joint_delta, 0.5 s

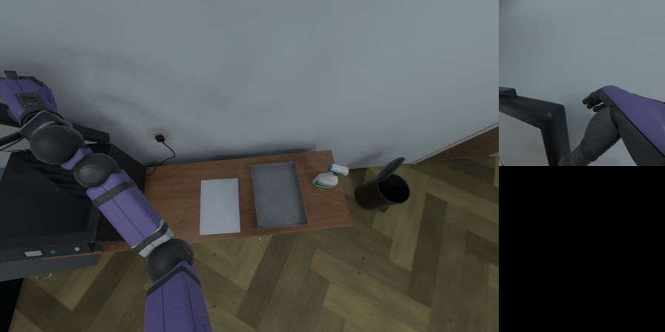R joints -44 38 87 -14 -41 43, 489 596 1406, 15 80 -58, 76 28 58, 93, tips 15 -10 122, 22 104 119, 4 105 123, -12 105 119, -28 101 99. Torso joints 516. Base. Camera 256 7 1773, 36 4 -93, 12 -99 0

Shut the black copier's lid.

R413523434602527433500t500500500m500500500r500500500l500500500 B500500500
